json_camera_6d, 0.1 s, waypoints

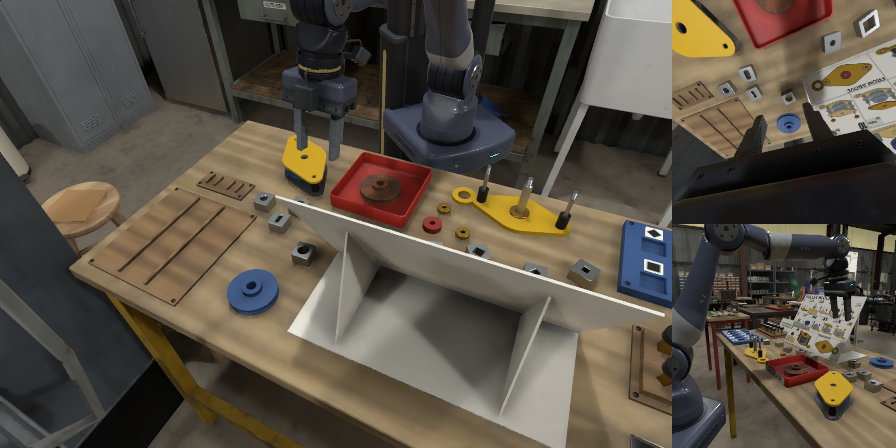R -30 -129 703, -5 81 59, 85 35 -41, 54. Camera 607, -6 -71 -70
{"arm": {"position": [-0.030, -0.129, 0.703], "rotation": [0.532, -0.478, 0.699, 0.845, 0.345, -0.407], "gripper": 0.054}}

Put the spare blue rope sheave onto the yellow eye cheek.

{"arm": {"position": [-0.093, -0.094, 0.646], "rotation": [0.513, -0.443, 0.735, 0.856, 0.333, -0.396], "gripper": 0.054}}
